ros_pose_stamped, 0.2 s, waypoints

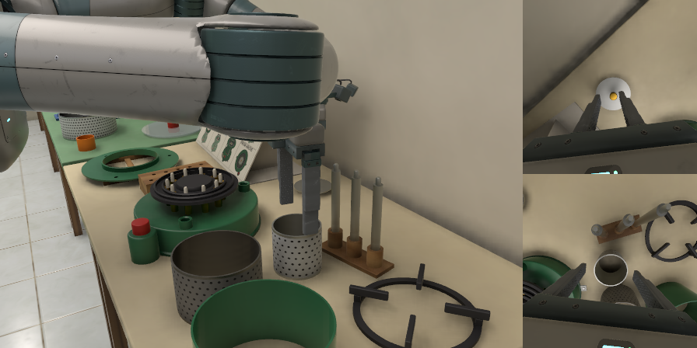R 570 -175 909, -1 0 -100, -1 -100 0, 112. L 728 140 851, 0 0 -100, -35 -94 0, 44. Base. Camera 321 -879 1274, 24 90 -37, 96 -28 -5
right_pose: {position: {x: 0.5697, y: -0.1752, z: 0.9090}, orientation: {x: 1.000, y: -0.005, z: -0.003, w: 0.001}}
right_gripper: {position: 0.1117}
left_pose: {position: {x: 0.7275, y: 0.1401, z: 0.8509}, orientation: {x: 0.984, y: -0.175, z: -0.001, w: 0.001}}
left_gripper: {position: 0.0437}
base: {forward: 0.0000, left: 0.0000, turn_left: 0.000}

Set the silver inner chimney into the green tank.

right_pose: {position: {x: 0.5671, y: -0.1774, z: 0.9000}, orientation: {x: 1.000, y: -0.005, z: -0.003, w: 0.000}}
left_pose: {position: {x: 0.7271, y: 0.1409, z: 0.8515}, orientation: {x: 0.984, y: -0.176, z: -0.001, w: 0.001}}
base: {forward: 0.0000, left: -0.0004, turn_left: 0.000}
